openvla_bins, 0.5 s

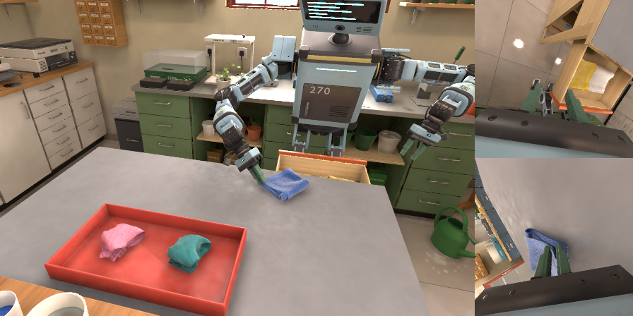R 96 88 1139, 55 83 -7, -53 41 74, 11. L 725 -14 1233, -39 82 42, -92 -36 -15, 46. Base. Camera 1476, 2 -86 -50

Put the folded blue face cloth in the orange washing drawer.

128 125 126 128 128 128 47 128 128 128 128 128 128 106 128 128 128
